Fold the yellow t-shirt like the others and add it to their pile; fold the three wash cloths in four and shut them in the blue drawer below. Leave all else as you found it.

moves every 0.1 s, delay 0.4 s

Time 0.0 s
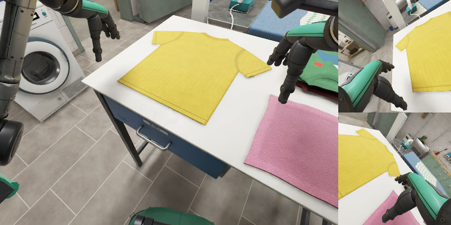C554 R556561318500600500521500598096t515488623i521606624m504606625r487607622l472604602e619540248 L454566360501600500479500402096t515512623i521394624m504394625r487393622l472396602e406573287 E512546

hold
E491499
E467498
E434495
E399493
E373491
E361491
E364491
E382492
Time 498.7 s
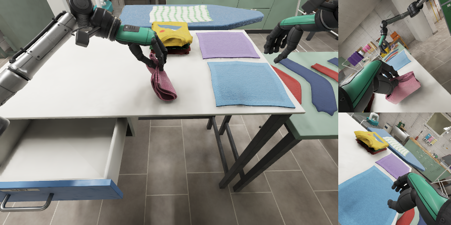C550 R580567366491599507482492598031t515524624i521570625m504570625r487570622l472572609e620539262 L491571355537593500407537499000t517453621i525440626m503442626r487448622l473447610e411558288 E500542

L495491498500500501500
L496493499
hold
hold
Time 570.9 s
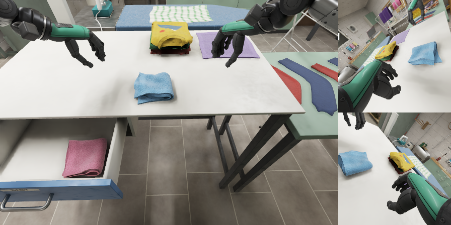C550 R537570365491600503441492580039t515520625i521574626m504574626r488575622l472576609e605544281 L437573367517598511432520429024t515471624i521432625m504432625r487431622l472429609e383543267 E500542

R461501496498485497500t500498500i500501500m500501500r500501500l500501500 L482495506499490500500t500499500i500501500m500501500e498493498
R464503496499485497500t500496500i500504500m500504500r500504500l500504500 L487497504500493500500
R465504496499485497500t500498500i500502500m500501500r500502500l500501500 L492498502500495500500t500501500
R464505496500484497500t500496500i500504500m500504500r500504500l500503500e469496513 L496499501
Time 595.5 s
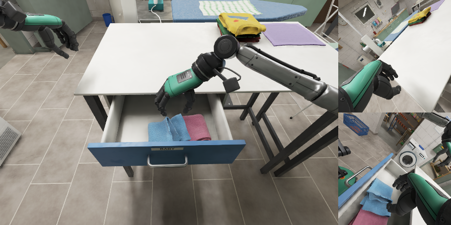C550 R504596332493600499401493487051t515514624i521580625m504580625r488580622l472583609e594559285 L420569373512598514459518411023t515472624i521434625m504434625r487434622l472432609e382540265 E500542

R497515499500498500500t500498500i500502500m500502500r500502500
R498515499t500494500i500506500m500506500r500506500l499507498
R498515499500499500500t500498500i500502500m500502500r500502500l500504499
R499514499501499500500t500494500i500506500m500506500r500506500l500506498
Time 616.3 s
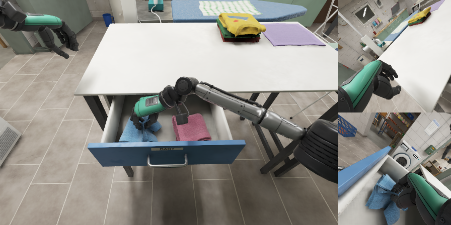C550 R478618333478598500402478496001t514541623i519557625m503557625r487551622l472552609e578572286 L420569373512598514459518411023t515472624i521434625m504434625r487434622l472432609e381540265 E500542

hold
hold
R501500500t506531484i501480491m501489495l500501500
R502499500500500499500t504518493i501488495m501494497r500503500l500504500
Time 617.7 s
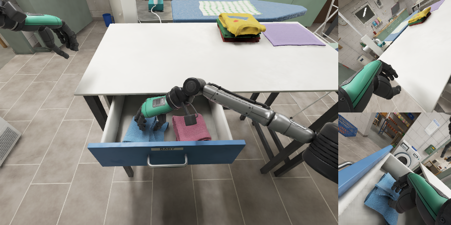C550 R482618333479598500402479496027t515525624i521567625m504567625r488566622l472568609e581572285 L420569373512598514459518411023t515472624i521434625m504434625r487434622l472432609e381540265 E500542

R500502499500501501500i500499500m499500500r500498500
R500503500t500505499i500498499m500499499r500494500l500494500
R499503500500501501500t500502500i500498500m500498500r500498500l500498500
R499502500500501501500t500504499i500498500r500496500l500496500
R499501500t502515496i500492498m500496499
Rt500500501i500499500m500498500r500501500l500501500
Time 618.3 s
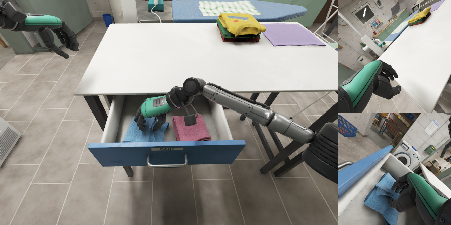C550 R482619333479598500402479497023t515528624i521566625m504566625r488566622l472568609e581573284 L420569373512598514459518411023t515472624i521434625m504434625r487434622l472432609e381540265 E500542

Rt500502500i500498500m500498500r500498500l500497500
R500500499t501513495i500492498m500495499r500496500l500496500
R499500499t504530486i499483494m500490497r500495500l500495500
Rt504529484i499483493m501490496
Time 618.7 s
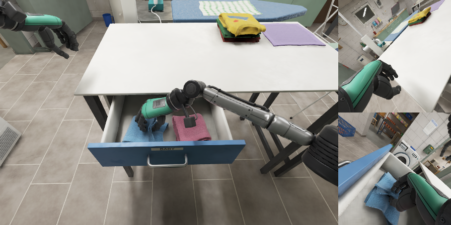C550 R482619333478597500403478498014t515534623i521562625m504564625r487561622l472564609e581573284 L420569373512598514459518411023t515472624i521434625m504434625r487434622l472432609e381540265 E500542

Rt504527485r500498500l500498500
R500500500t504527485i499483493m500493497r500498500l500498500
Rt504528485i499482493r500498500
Ri499481493m500492497r500498500l501498500
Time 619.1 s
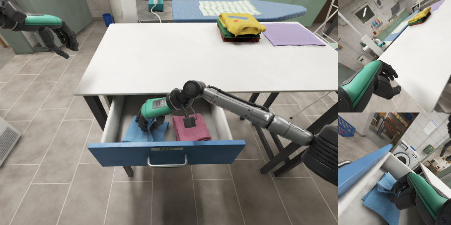C550 R482619333478597500403478498002t516541621i521558624m504559624r487558622l472560609e581573284 L420569373512598514459518411023t515472624i521434625m504434625r487434622l472432609e381540265 E500542

Rt504528485r500498500
Rt504529484i500480492m501491497r500498500l500498500
Ri500479492r500498500l500498500
Rt504530484
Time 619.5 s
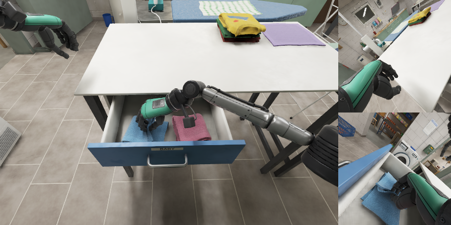C550 R481620333478597500403478498001t516542621i520559624m504557623r487555622l472557609e581573284 L420569373512598514459518411023t515472624i521434625m504434625r487434622l472432609e381540265 E500542

Ri499479491m500491496r500499500
Rt506531483i503478491r500499500l500499500
Rt506531483m501491496
Rr500499500l500499500
hold
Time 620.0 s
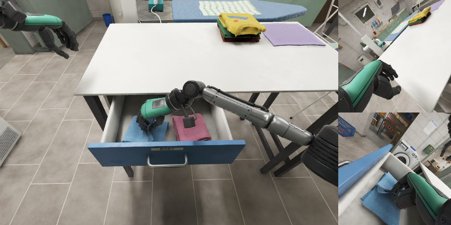C550 R481620333478597500403478498000t514542622i517558625m504555624r487553622l473555609e581573284 L420569373512598514459518411023t515472624i521434625m504434625r487434622l472432609e381540265 E500542

R500498500l500499500
R499495500500500499500
R497490500
R496487500500500499500
R497485500
R497483500
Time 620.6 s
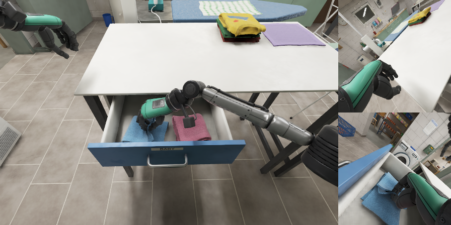C550 R481619333478597500403478498000t514542622i516558625m504555624r487551622l472553609e581573284 L420569373512598514459518411023t515472624i521434625m504434625r487434622l472432609e381540265 E500542

R498483500t506532483e501490505
R498483500m500490496
R498484500
R498488499t506532482i503477490r500499500
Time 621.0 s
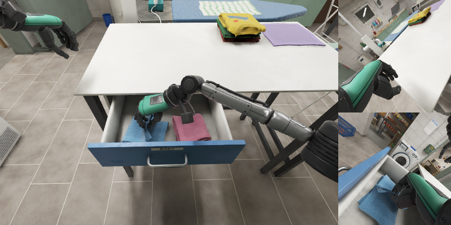C550 R480614333479598500402479498000t514542622i516558625m504555624r487551622l472553609e580571286 L420569373512598514459518411023t515472624i521434625m504434625r487434622l472432609e382540265 E500542

R499492500i503476490m501489495l500499500
hold
Rt503533482r500499500
Rl500499500
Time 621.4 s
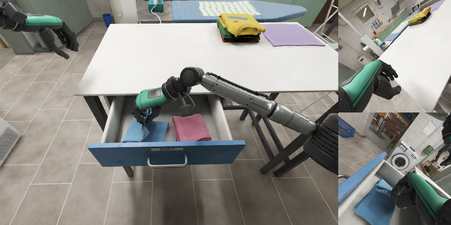C550 R479608333479598500402479498000t514542622i516559626m504555625r487551622l472553609e581568288 L420569373512598514459518411023t515472624i521434625m504434625r487434622l472432609e381540265 E500542

Rr500499500
Rt503533481
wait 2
R502500499
R505501499
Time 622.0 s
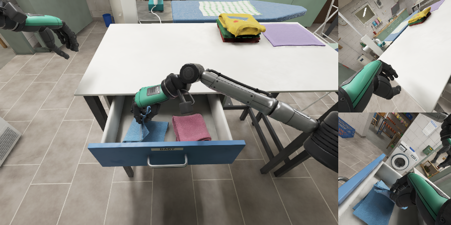C550 R479606333479598500402479498000t517543623i523559626m504555625r487550622l472551609e581567288 L420569373512598514459518411023t515472624i521434625m504434625r487434622l472432609e381540265 E500542

R509502500500501501500
R512504500500501502500
R515505499500501502500
R516507499500501502500
R515508499
R515511499500501501500
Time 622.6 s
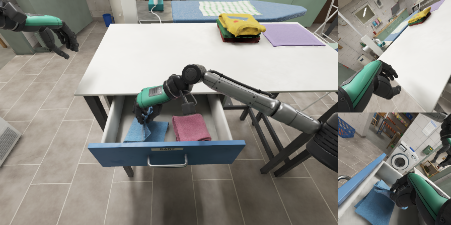C550 R481607333478598500402478498000t517543623i523559626m504555625r487550622l472551609e582568287 L420569373512598514459518411023t515472624i521434625m504434625r487434622l472432609e382540265 E500542

R514512499500501501500
R513513499500501501500
R510514499500501501500
R508515500
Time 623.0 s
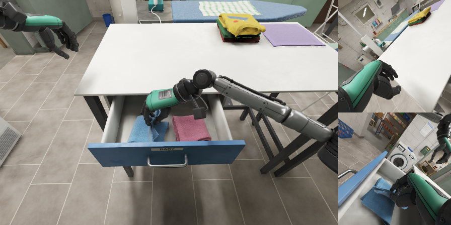C550 R487610332476597500403476500000t517543623i523559626m504555625r487550622l472551609e587570283 L420569373512598514459518411023t515472624i521434625m504434625r487434622l472432609e381540265 E500542

R506514500500502500500
R505510500
R503506499
hold
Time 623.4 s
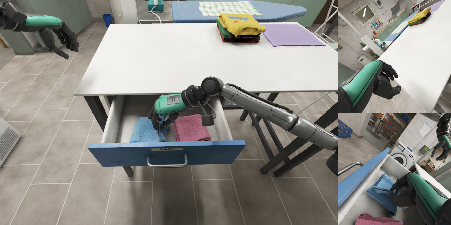C550 R492615332474597501403474501000t517543623i523559626m504555625r487550622l472551609e591572280 L420569373512598514459518411023t515472624i521434625m504434625r487434622l472432609e381540265 E500542

hold
hold
R501500500t503531483i497477490
R502500500t501520491i497484494m500494497r500503500l500503500
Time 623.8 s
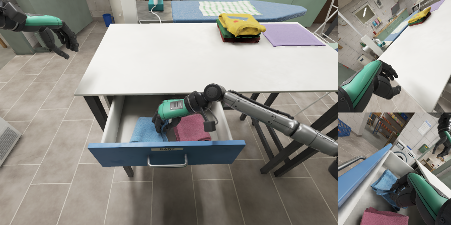C550 R494620332474597501403474503000t517543623i523559626m504555625r487550622l472551609e592573278 L420569373512598514459518411023t515472624i521434625m504434625r487434622l472432609e381540265 E500542

R504500500500500499500t500498499i500498498m500504499r500508500l499511500
R505499500500500498500t500487501i503505499m500509500r500512500l500514500
R505498500500500496500t499485501i501506499m500509500r500508499l500510500
R505498500500500495500t499486502i501506500r500508500l501506500
R505497500499500495500t500495501i500502500m500502500
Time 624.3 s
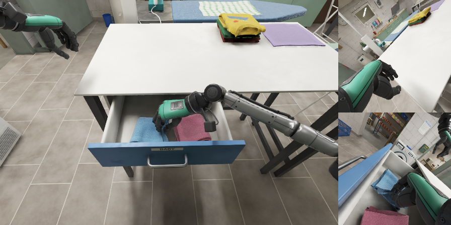C550 R495620332474597501403474503000t515543623i518559626m504555625r487550622l472552609e592573278 L420569373512598514459518411023t515472624i521434625m504434625r487434622l472432609e382540265 E500542

R505496500499500496500t500501500
R505492500500499498500
R506490500500498499500
R507487500500498500500e506492502
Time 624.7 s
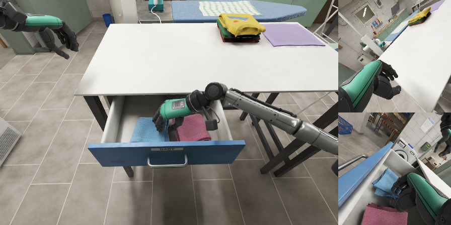C550 R497619332480598501402480503023t515527624i521565625m504565625r487563621l473566609e593571279 L420569373512598514459518411023t515472624i521434625m504434625r487434622l472432609e381540265 E500542

R507484501500498500500
R507477501
R507472501500499500500
R506472500
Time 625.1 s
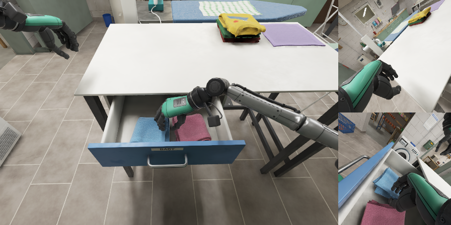C550 R499616332483598500402483502021t515529624i521565625m504565625r487565622l473567609e594569279 L420569373512598514459518411023t515472624i521434625m504434625r487434622l472432609e381540265 E500542

R505477499
R503485500
hold
hold
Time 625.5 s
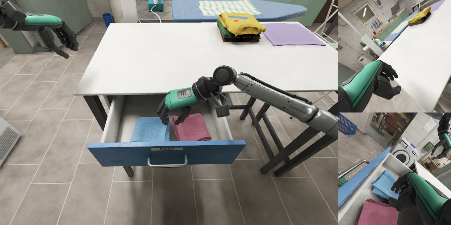C550 R502606333483598500402483500021t515529624i521565625m504565625r487565622l473567609e597565280 L420569373512598514459518411023t515472624i521434625m504434625r487434622l472432609e381540265 E500542

hold
R501491501500502500500i500501500
R502480502500504500500t500504499i500499500m500499500
R503467504500506500500t500501500
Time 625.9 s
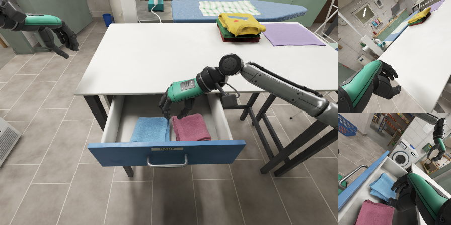C550 R503601333483598500402483500021t515529624i521565625m504565625r487565622l473567609e597563280 L420569373512598514459518411023t515472624i521434625m504434625r487434622l472432609e381540265 E500542

R504460506500508500500t500503500r500499500l500499500e506481504
R505459507500510500500t500499500i500499500m500499500
R506464508500511500500t500504499i500498500
R507473509500511500500t500499500i500499500
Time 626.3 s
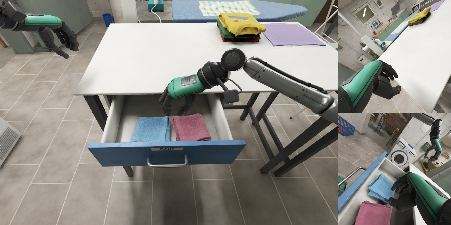C550 R504594333482598501402482505018t515531624i521564625m504564625r487565622l473567609e599561280 L420569373512598514459518411023t515472624i521434625m504434625r487434622l472432609e381540265 E500542

R509480510500511500500t500498500i500501500m500501500
R511484512499513500500t500501500i500499500m500499500
R513486513499514500500t500499501i500500501
R515487515499515500500t500503500i500498500m500499500
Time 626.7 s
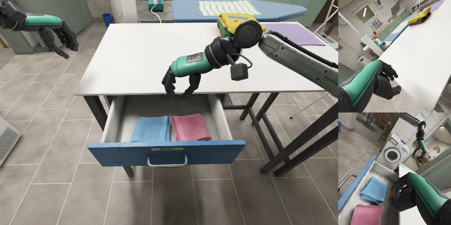C550 R506580336483598503403482517016t515533623i521563625m504563625r487564622l473566609e601555281 L420569373512598514459518411023t515472624i521434625m504434625r487434622l472432609e381540265 E500542

R516488516499516500500t500499501i500501500
R517490517499516501500
R518491517499516501500i500501500r500499500
R518491517499517501500
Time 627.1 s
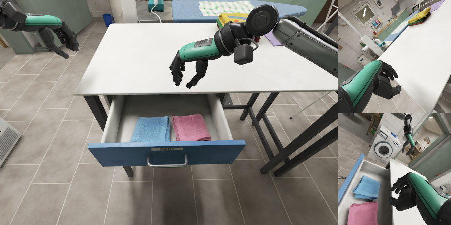C550 R511574342483598505408483535016t515531624i521563626m504563625r487564622l473566609e603552280 L420569373512598514459518411023t515472624i521434625m504434625r487434622l472432609e381540265 E500542

R518492517499517500500i500499500
R516494515499516500500
R515496514499515501500
R514497513500515501500e504494497
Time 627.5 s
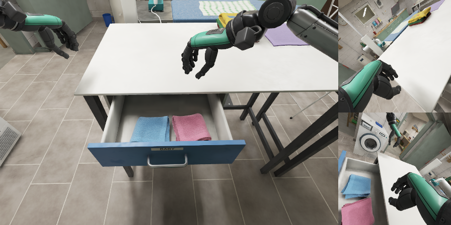C550 R518570349484598507419483556017t515531625i521563625m504563625r487563622l473566609e606549278 L420569373512598514459518411023t515472624i521434625m504434625r487434622l472432609e381540265 E500542

R514497514500516501500
R514498513499517501500
R514499513499517501500
R513498513499517501500
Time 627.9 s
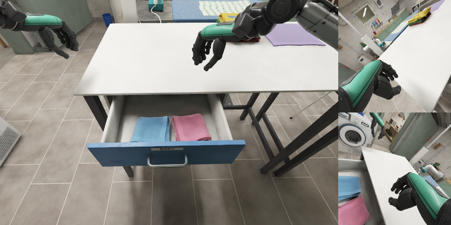C550 R525568355484598509434483573017t515531625i521563625m504563625r487563622l473566609e607547277 L420569373512598514459518411023t515472624i521434625m504434625r487434622l472432609e381540265 E500542

R513498513500516501500
R511498511500515501500
R510499509500513501500
R507499507500509501500
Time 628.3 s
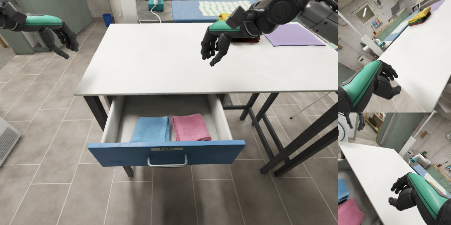C550 R531567361485598512454483587017t515531625i521563625m504563625r487563622l473566609e608546277 L420569373512598514459518411023t515472624i521434625m504434625r487434622l472432609e381540265 E500542

R505500505500506501500
hold
hold
hold
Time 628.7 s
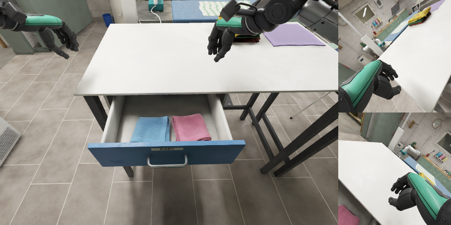C550 R535567366486598514472483595017t515531625i521563625m504563625r487563622l473566609e608546278 L420569373512598514459518411023t515472624i521434625m504434625r487434622l472432609e381540265 E500542

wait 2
B501496500
B502490500
B504483500
B506476500
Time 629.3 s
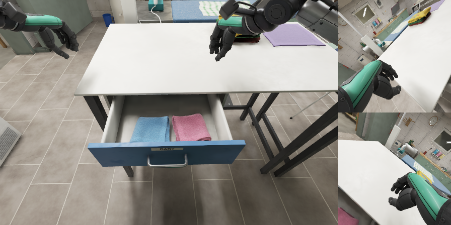C550 R536567366486598514476482595017t515531625i521563625m504563625r487563622l473566609e607546278 L420569373512598514459518411023t515472624i521434625m504434625r487434622l472432609e381540265 E500542

B507468499
B508461499
B510456500
B512451500
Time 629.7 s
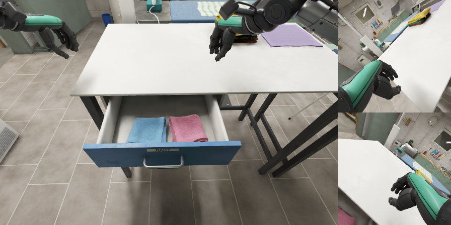C550 R536566366486598514476482595017t515531625i521563625m504563625r487563622l473566609e607546278 L420569373513598514459518411023t515472624i521434625m504434625r487434622l472432609e381540265 E500542

B513445500
B513440499
B514436499
B515433499
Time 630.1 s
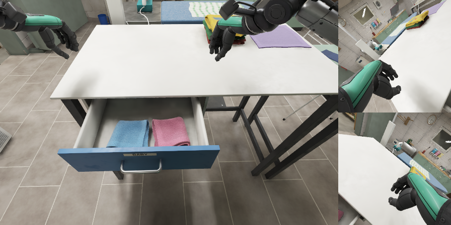C550 R536566366486598515476482595017t515531625i521563625m504563625r487563622l473566609e605546277 L420569373512598514459518411023t515472624i521434625m504434625r487434622l472432609e379540264 E500542

B516430500
B517428500
B517426499
B517426499
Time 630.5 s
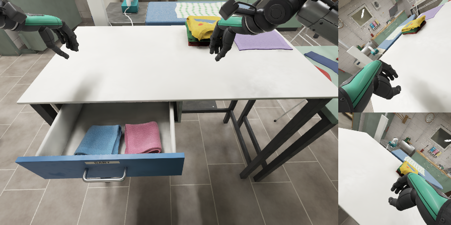C550 R536567366486598514476482595017t515531625i521563625m504563625r487563622l473566609e604546277 L420569373512598514459518411023t515472624i521434625m504434625r487434622l472432609e378540264 E500542

B517426499
B517427499
B516428499
B515431500
